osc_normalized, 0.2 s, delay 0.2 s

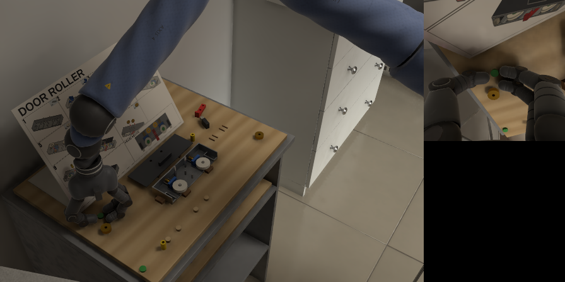R 695 -722 18, 1 0 -100, -98 22 -1, 17, tips 0 -20 158, 15 19 160, -15 19 160. Base. Camera 956 56 1023, -44 -57 -69, -79 61 0

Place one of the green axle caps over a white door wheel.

[0.000, 0.000, 0.000, 0.000, 0.000, 0.000, 0.92, 0.000, 0.007, 0.000, 0.000, -0.008, 0.000, 0.000, -0.008, 0.000, 0.000, 0.000, 0.000]
